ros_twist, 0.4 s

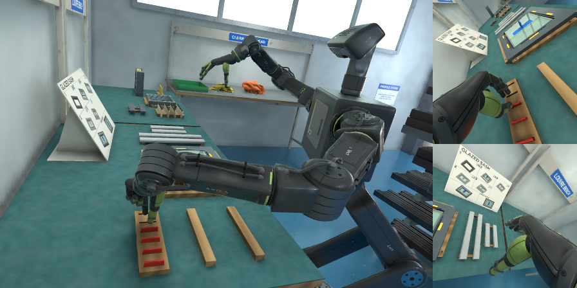R 497 -304 294, 17 0 -99, 99 0 17, 96, tips 15 -12 123, 21 106 124, 4 106 125, -13 107 122, -28 104 102. L 536 404 56, 3 -9 -100, -47 88 -9, 15, tips 15 -32 124, 24 -62 125, 7 -62 125, -10 -40 66, -21 -39 59. Base. Camera 378 952 454, 5 -94 -34, -98 -10 14

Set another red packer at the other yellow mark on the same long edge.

right_twist: {linear: {x: 0.000, y: 0.000, z: 0.000}, angular: {x: 0.00, y: 0.00, z: 0.00}}
right_gripper: {position: 0.096}
right_thumb: {thumb_x: 0.000, thumb_y: 0.000, thumb_z: 0.000}
right_index: {index_x: 0.000, index_y: 0.000, index_z: 0.000}
right_middle: {middle_x: 0.000, middle_y: 0.000, middle_z: 0.000}
right_ring: {ring_x: 0.000, ring_y: 0.000, ring_z: 0.000}
right_little: {little_x: 0.000, little_y: 0.000, little_z: 0.000}
left_twist: {linear: {x: -0.006, y: 0.022, z: -0.061}, angular: {x: -0.01, y: 0.00, z: -0.13}}
left_gripper: {position: 0.016}
left_thumb: {thumb_x: 0.000, thumb_y: 0.000, thumb_z: 0.000}
left_index: {index_x: 0.000, index_y: 0.000, index_z: 0.000}
left_middle: {middle_x: 0.000, middle_y: 0.000, middle_z: 0.000}
left_ring: {ring_x: 0.000, ring_y: 0.000, ring_z: 0.000}
left_little: {little_x: 0.000, little_y: 0.000, little_z: 0.000}
cmd_vel: {linear: {x: 0.000, y: 0.000}, angular: {z: 0.000}}
